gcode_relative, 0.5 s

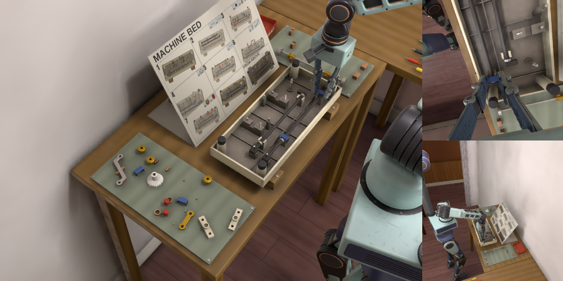R 261 -322 96, 0 0 -100, 97 -25 0, 24. Base. Camera 160 663 1093, 25 -56 -79, -92 -40 -1

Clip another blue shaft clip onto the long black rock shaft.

G91 G1 X-0.1 Y-0.2 Z-16.9 A0.0 B0.0 C0.0 S0.0
